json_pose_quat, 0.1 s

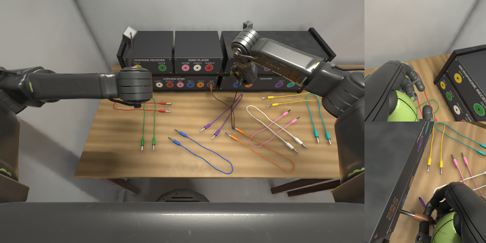R 610 -236 162, 35 28 -89, -9 -94 -33, 1, tips 18 35 106, 19 56 107, 7 45 63, -10 43 56, -22 42 51. L 487 151 272, 71 -24 -66, -17 -97 17, 14, tips 17 -26 106, 18 -67 108, 6 -43 75, -10 -40 66, -21 -39 60. Base. Head 0 58. Camera 93 0 640, 52 0 -85, 0 -100 0
{"right": {"position": [0.610, -0.236, 0.162], "rotation": [0.156, -0.970, 0.074, -0.170], "gripper": 0.001, "thumb": [0.018, 0.035, 0.106], "index": [0.019, 0.056, 0.107], "middle": [0.007, 0.045, 0.063], "ring": [-0.010, 0.043, 0.056], "little": [-0.022, 0.042, 0.051]}, "left": {"position": [0.487, 0.151, 0.272], "rotation": [0.113, 0.911, -0.042, 0.395], "gripper": 0.014, "thumb": [0.017, -0.026, 0.106], "index": [0.018, -0.067, 0.108], "middle": [0.006, -0.043, 0.075], "ring": [-0.010, -0.040, 0.066], "little": [-0.021, -0.039, 0.060]}, "base": [0.000, 0.000, 0.000], "head": [0.002, 1.017]}

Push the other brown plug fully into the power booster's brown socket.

{"right": {"position": [0.616, -0.236, 0.161], "gripper": 0.000, "thumb": [0.020, 0.050, 0.098], "index": [0.022, 0.042, 0.098], "middle": [0.007, 0.045, 0.062], "ring": [-0.010, 0.044, 0.055], "little": [-0.022, 0.042, 0.050]}, "left": {"gripper": 0.015, "index": [0.017, -0.067, 0.108], "ring": [-0.009, -0.040, 0.066]}}
